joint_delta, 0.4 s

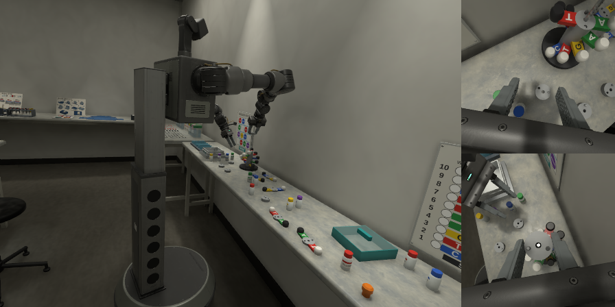R joints 97 6 -110 83 -38 5 -81, 593 80 259, 17 52 -84, 95 -31 0, 41. L joints 72 51 -95 102 -40 -10 -103, 557 241 136, 33 -44 -84, -81 -59 -1, 58. Torso joints 842. Base. Camera -413 -1085 467, 57 79 -24, 82 -56 9

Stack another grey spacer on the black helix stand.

R471495487484517487481494 L500500500500500500500500
